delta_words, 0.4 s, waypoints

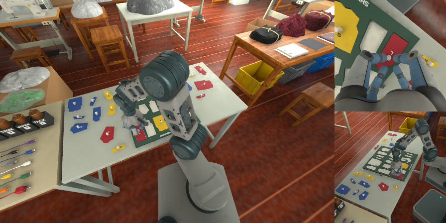R -181 669 371, 0 100 0, -98 0 -18, 29, tips 0 -24 157, 23 0 157, 0 24 157, -23 0 157. Base. Head -4 54. Camera 722, 0 81 59, 100 0 0

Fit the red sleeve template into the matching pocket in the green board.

R left 92 up 16 near 8 cw 24 open 1t500500500i501500500m500501500r498500500
